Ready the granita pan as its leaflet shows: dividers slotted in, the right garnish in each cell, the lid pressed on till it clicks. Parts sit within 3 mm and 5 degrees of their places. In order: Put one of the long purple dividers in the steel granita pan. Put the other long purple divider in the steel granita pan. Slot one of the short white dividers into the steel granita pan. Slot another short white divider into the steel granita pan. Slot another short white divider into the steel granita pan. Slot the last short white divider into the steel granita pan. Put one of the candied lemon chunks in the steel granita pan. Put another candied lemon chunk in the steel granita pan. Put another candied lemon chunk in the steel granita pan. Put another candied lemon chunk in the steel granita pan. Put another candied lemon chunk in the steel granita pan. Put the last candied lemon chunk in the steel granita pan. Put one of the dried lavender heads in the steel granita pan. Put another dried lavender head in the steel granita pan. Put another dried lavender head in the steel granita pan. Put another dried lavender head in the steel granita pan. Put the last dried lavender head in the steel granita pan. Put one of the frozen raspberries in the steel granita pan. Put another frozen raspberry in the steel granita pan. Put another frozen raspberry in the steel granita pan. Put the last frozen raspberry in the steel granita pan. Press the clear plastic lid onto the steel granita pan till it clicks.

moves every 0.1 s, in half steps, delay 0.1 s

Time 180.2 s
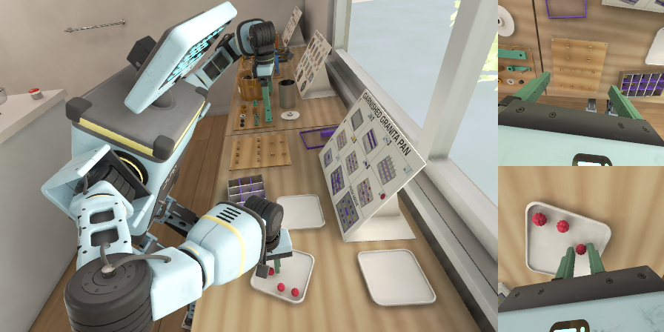C537 R494667343500600500400500490022e445586288 L504609483500600500483500401110e472577549

R500500500500500500497
hold
R500500500500500500497
hold
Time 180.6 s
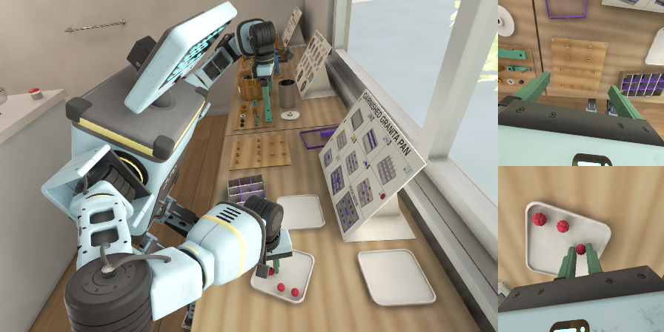C537 R494667343500600500400500490018e445586288 L504609483500600500483500401110e472577549

R500500500500500500497
hold
R500482500500500500497
R500452500
R495434512e493470504
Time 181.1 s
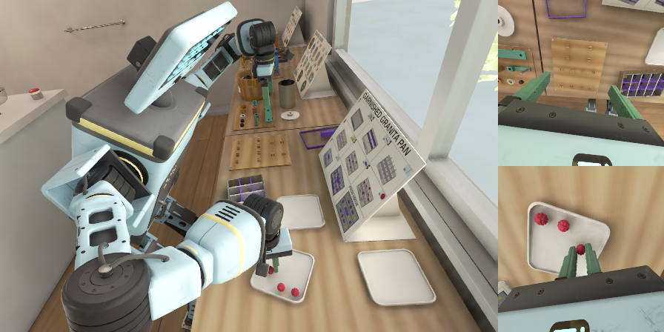C537 R494664343500600500400500490017e445586288 L505609482500600500483500401110e472577549

R487436530499500502500e502460510
R476452555499500506500
R468476580500500508500
R461494594500500508500
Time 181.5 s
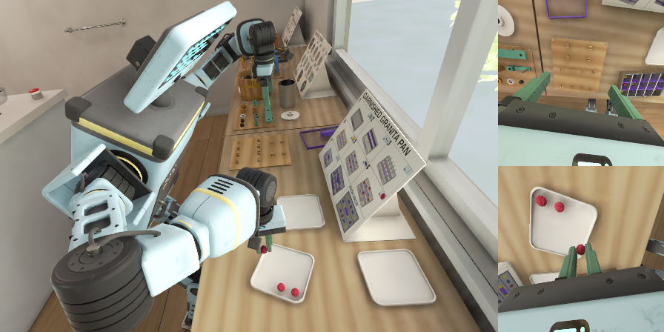C537 R490652352498600500401498490017e446579290 L504609482500600500483500401110e472577549

R458498599498500509500e566478560
R460498598498500509500e566476568
R460500598500500508500e563480573
R458500599500500508500e560486578
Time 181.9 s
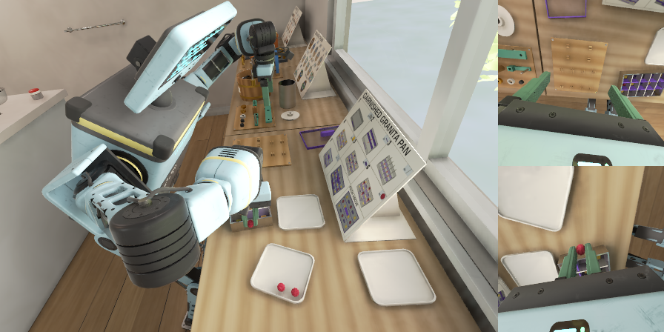C537 R481652374492600498401491490017e460574303 L504609483500600500483500401110e472577549

R458500599499500506500e557490585
R460500598499500506500e553492590
R461498596502500508500e544494590
R466506580502500508500
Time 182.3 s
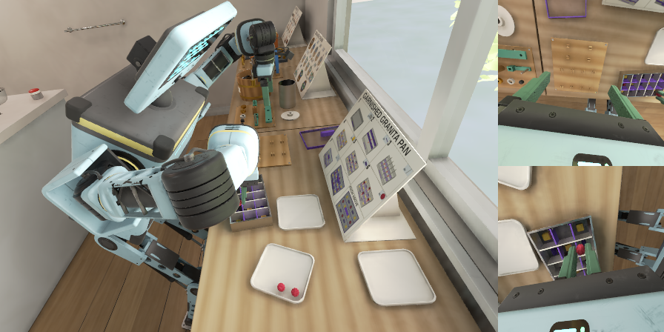C537 R473652396487599498401486490017e473571322 L504609483500600500483500401110e472577549

R476516555
R489518529500500502500
R497508511
hold
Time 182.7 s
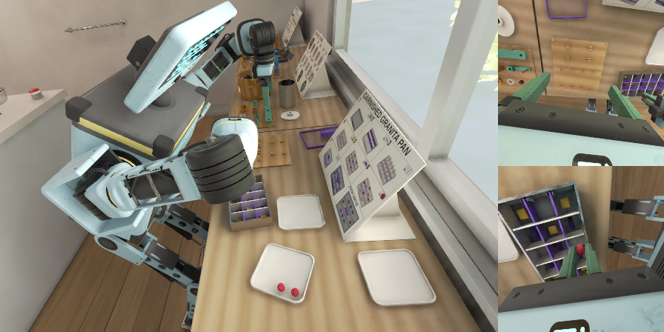C537 R468654407484599498402483490017e479572335 L504609483500600500483500401110e472577549

R500500500
hold
R502510500
R504526499500498500500
R504530499
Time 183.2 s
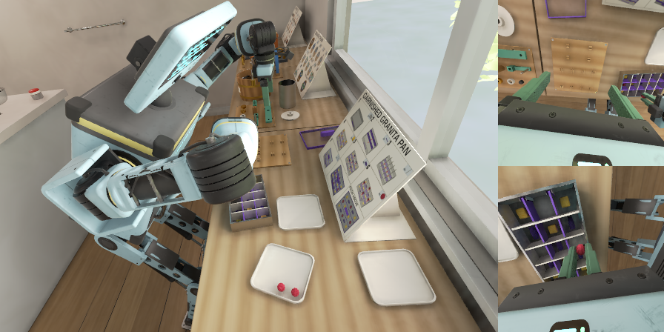C537 R468655407484599498402484490017e480573336 L504609483500600500483500401110e472577549

R502522500
R502512501
R504506501501500498500
R504506499502500489500
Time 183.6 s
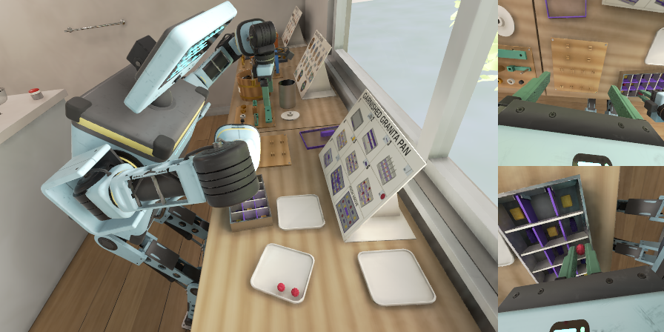C537 R469660407484599498402483489017e481576337 L504609483500600500483500401110e472577549

R502508500503500477500
R502512500502500475500
R500518500502500483500e499486515
R498518500502500491500
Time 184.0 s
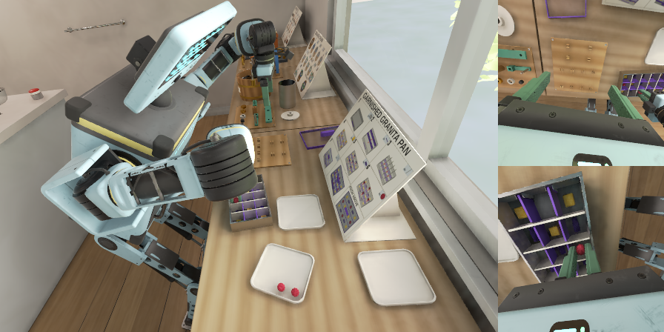C537 R469662407497600499401497489016e480573338 L504609483500600500483500401110e472577549

R500514500
R500508500
hold
hold
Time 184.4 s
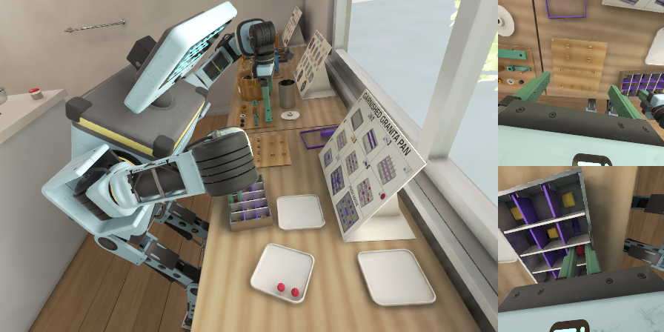C537 R469665407501600500401501489017e481573340 L504609483500600500483500401110e472577549

hold
R500500500500500500503
hold
R500500500
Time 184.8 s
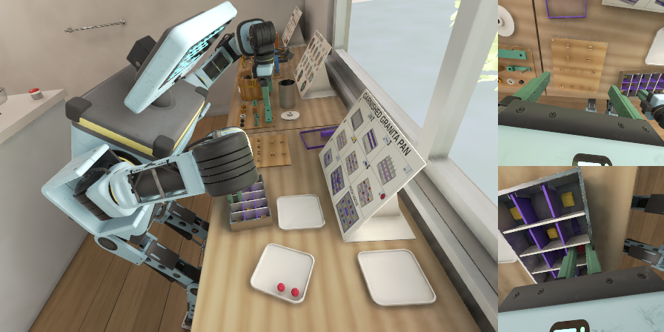C537 R469665407501600500401501489018e481573340 L504609483500600500483500401110e472577549

hold
R500500500500500500497
hold
hold
hold
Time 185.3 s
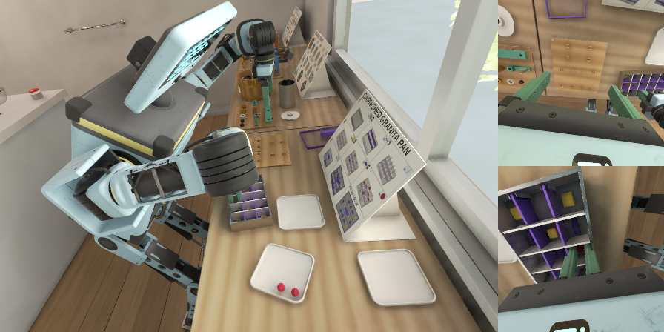C537 R469665407501600500401501489015e481573340 L504609483500600500483500401110e472577549

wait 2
R500466500
R502436493
R513444468500498500500
R523468441500494500512e467484432
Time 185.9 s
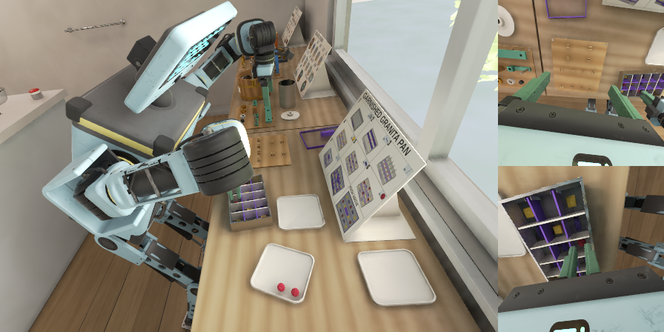C537 R470656406501600500401501489015e479569337 L504609483500600500483500401110e472577549

R534488420500492502500e460496413
R540498408500490500500
R541500406500490500500
R539500406498490500500
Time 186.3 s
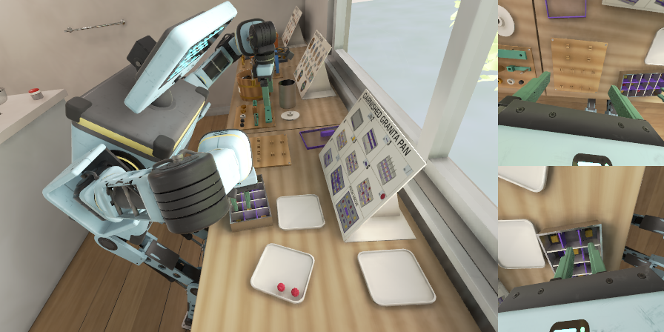C537 R477654387501600501402501482027e470569319 L504609482500600500483500401110e472577549

R539502406498490500500
R541502406500490500500e442518432
R543500403500492500500e440516438
R541500406500492498500e444518448
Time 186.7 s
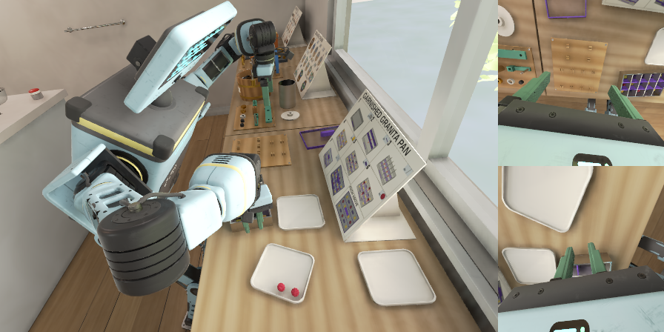C537 R486654366500600501403500475027e457573301 L504609482500600500483500401110e471577549

R541500406498490499500e450524454
R541500406498490500500e455540457
R539502406500490500500e456536463
R538504411500490500500e468522477
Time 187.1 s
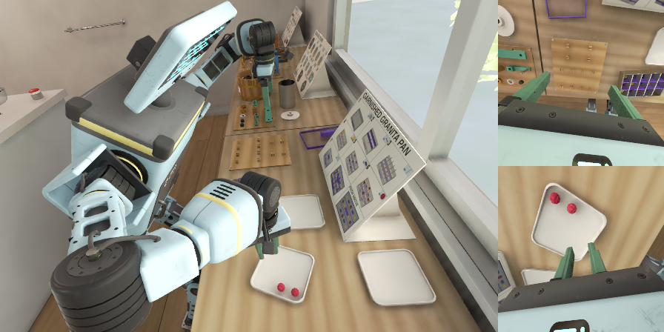C537 R494654345499600501405500469027e445580290 L504609483500600500483500401110e472577549

R529512433
R517520461498496500500
R510514481
hold
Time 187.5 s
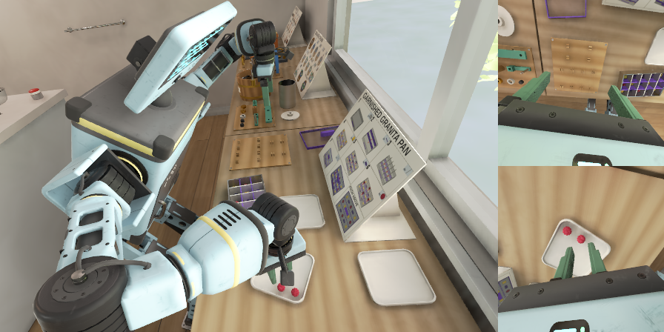C537 R500657332499600500407499464027e440584286 L504609482500600500483500401110e472577549

R500500500500500498500
hold
hold
R498522500
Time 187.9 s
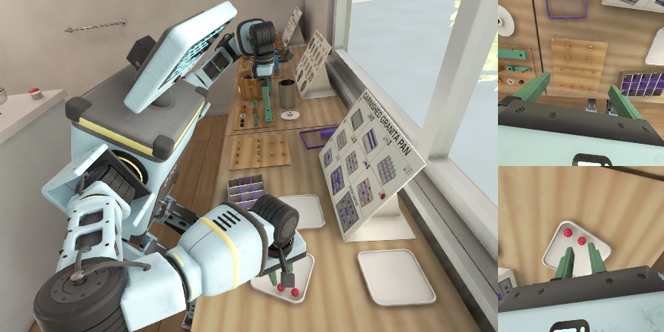C537 R500657332500600500407500464027e440584286 L504609483500600500483500401110e472577549

R496542501
R498548500
R500540502
R500524500500502500500
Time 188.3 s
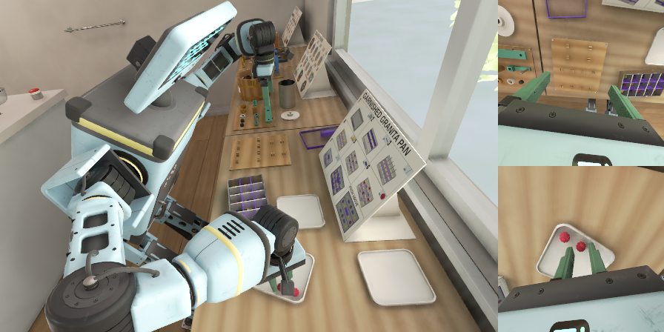C537 R499665332500600500407500464027e441587286 L504609482500600500483500401110e472577549

hold
hold
hold
R500500500500500500497
hold
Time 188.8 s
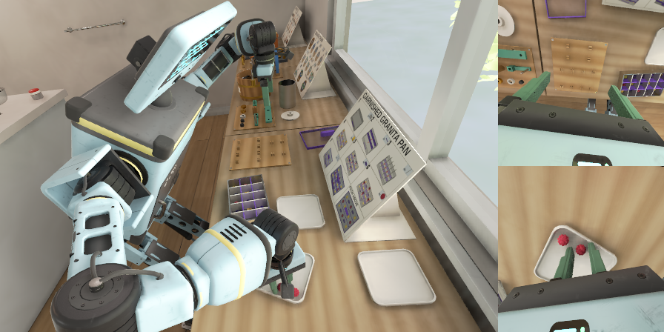C537 R499667332500600500406500465027e442588286 L504609483500600500483500401110e472577549

R500500500500500500497
hold
R500500500500500500497
hold
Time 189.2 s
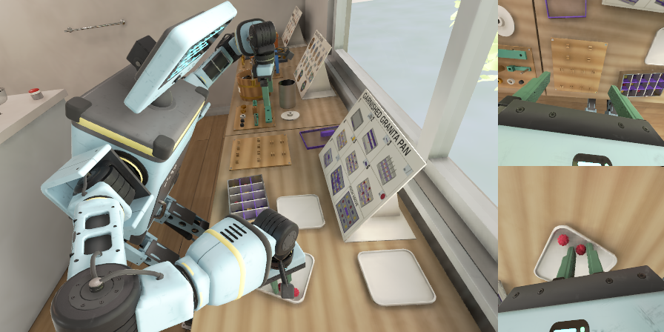C537 R499667332500600500406500465021e442588286 L504609483500600500483500401110e472577549

R500500500500500500497
hold
R500482500500500500497
R500452500
R499434513e495470503
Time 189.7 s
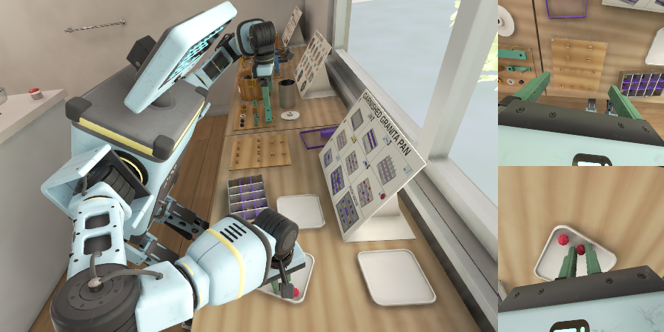C537 R499666332500600500406500465017e441588286 L504609482500600500483500401110e472577549

R493436532500502498497e502466508
R489454558499506496500e516472515
R489478583501508496500e535476525
R487494598502510493500e547480534
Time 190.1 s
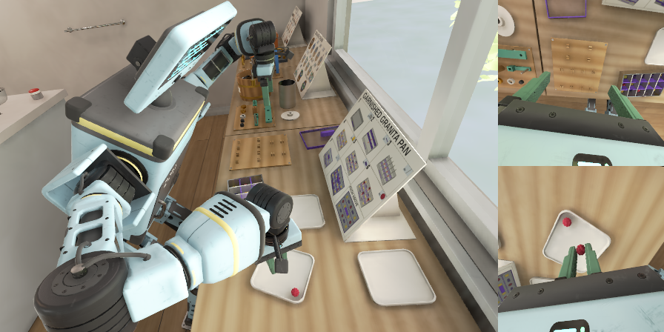C537 R498653339502600500406502467017e442582287 L504609482500600500483500401110e472577549

R486498602502510493500e553480541
R484500603502510493500e560482551
R486498602502510493500e561482557
R485498600502510493500e561482564
